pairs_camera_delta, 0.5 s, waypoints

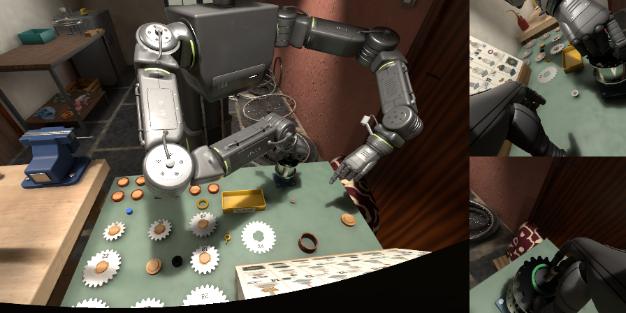R 183 2 731, -8 60 79, 93 -25 28, 32, tips 13 9 91, 13 70 92, 6 37 56, -9 35 49, -18 35 45. L 325 56 650, -7 65 76, 85 -36 39, 60, tips 13 11 103, 13 -87 104, 5 -36 62, -9 -34 55, -18 -33 50. Base. Camera 1404, 0 -75 -66

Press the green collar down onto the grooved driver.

R: position x=+0 y=-11 z=-10 rotation rx=-6.5 ry=+1.9 rz=-2.1 grip=+1 thumb thumb_x=+0 thumb_y=+0 thumb_z=+0 index index_x=+0 index_y=+0 index_z=+0 middle middle_x=+0 middle_y=+0 middle_z=+5 ring ring_x=+0 ring_y=-2 ring_z=+4 little little_x=+0 little_y=-2 little_z=+4 | L: position x=+0 y=+0 z=+0 rotation rx=+0.3 ry=-0.2 rz=+0.2 grip=+1 thumb thumb_x=+0 thumb_y=+0 thumb_z=+0 index index_x=+0 index_y=-3 index_z=-1 middle middle_x=+0 middle_y=+0 middle_z=+0 ring ring_x=+0 ring_y=+0 ring_z=-2 little little_x=+1 little_y=+0 little_z=-1 | base forward=+0 left=+0 turn_left=+0.0
